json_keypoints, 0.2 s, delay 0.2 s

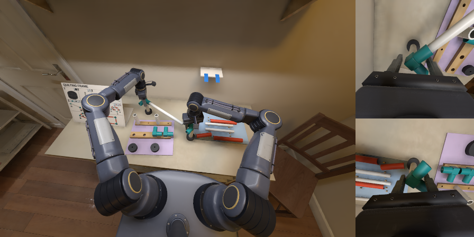R 440 -31 156, 0 -1 -100, -25 97 -1, 50. L 639 318 138, 0 0 -100, -97 -25 0, 65. Base. Camera 47 9 780, 58 7 -81, 11 -99 0
{"right": {"points": [439.8, -30.1, 275.9, 448.4, -65.1, 156.3, 431.0, 2.3, 155.6]}, "left": {"points": [639.1, 318.0, 257.7, 597.6, 307.6, 137.8, 680.0, 329.2, 137.6]}, "base": [0.0, 0.0, 0.000]}

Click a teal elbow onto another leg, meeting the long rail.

{"right": {"points": [439.7, -29.9, 277.3, 447.2, -60.3, 157.6, 432.2, -2.2, 157.0]}, "left": {"points": [638.4, 318.5, 258.3, 616.7, 313.2, 138.2, 660.4, 324.6, 138.3]}, "base": [0.1, 0.0, 0.000]}
